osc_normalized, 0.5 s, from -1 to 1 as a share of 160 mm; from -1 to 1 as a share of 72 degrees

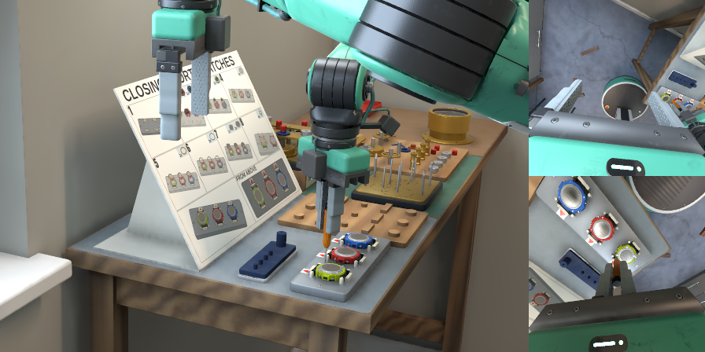R 490 -70 92, 0 0 -100, -72 69 0, 11. L 629 217 308, 0 0 -100, 0 -100 0, 110. Base. Camera 373 1141 545, 17 -94 -30, -98 -19 4

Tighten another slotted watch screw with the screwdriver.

[0.000, -0.002, 0.012, -0.001, 0.000, 0.698, 1.00, 0.000, 0.000, 0.000, 0.000, 0.000, 0.000, -1.00, 0.000, 0.000, 0.000]
